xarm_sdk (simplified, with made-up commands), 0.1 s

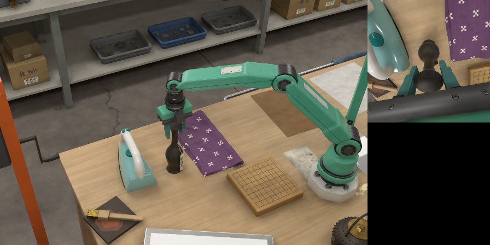R 578 96 183, 0 0 -100, -73 -68 0, 43. Camera 240 1253 1290, 19 -73 -66, -96 -28 2
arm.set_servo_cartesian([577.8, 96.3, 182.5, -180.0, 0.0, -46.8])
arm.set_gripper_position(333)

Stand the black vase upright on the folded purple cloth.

arm.set_servo_cartesian([577.0, 95.7, 191.5, -180.1, 0.0, -46.8])
arm.set_gripper_position(256)
